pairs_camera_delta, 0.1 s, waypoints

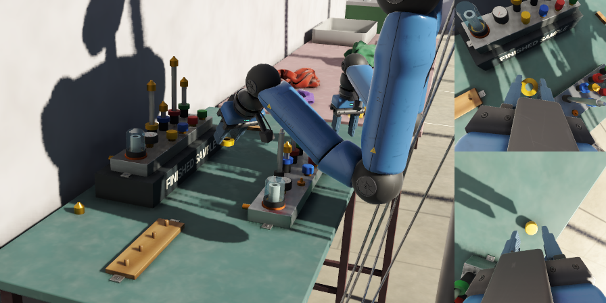R 369 -62 1898, -7 88 47, 96 -7 26, 46. L -2 -38 1457, -35 50 79, 86 -15 48, 34. Base. Camera 655, 3 -94 -35

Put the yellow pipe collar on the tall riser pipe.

R: position x=+0 y=+0 z=+0 | L: position x=+65 y=-37 z=+21 rotation rx=-0.2 ry=+11.1 rz=+3.7 grip=-13 | base forward=+0 left=+0 turn_left=+0.0
